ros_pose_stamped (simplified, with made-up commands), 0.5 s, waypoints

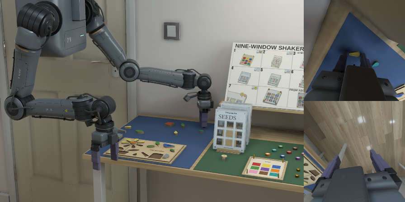R 300 -280 64, 0 0 -100, -34 -94 0, 94. L 571 391 21, 0 0 -100, 30 -95 0, 42. Base. Camera 835 -1777 720, -23 94 -26, 97 23 0
right_pose: {position: {x: 0.3000, y: -0.2803, z: 0.0644}, orientation: {x: -0.985, y: 0.171, z: 0.000, w: 0.001}}
right_gripper: {position: 0.0940}
left_pose: {position: {x: 0.5714, y: 0.3907, z: 0.0211}, orientation: {x: 0.988, y: 0.153, z: 0.000, w: 0.001}}
left_gripper: {position: 0.0418}
base: {forward: 0.0000, left: 0.0000, turn_left: 0.000}

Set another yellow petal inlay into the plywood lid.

right_pose: {position: {x: 0.3001, y: -0.2803, z: 0.0647}, orientation: {x: -0.985, y: 0.171, z: 0.000, w: 0.001}}
left_pose: {position: {x: 0.5734, y: 0.3882, z: 0.0344}, orientation: {x: 0.999, y: -0.033, z: 0.001, w: 0.001}}
left_gripper: {position: 0.0298}
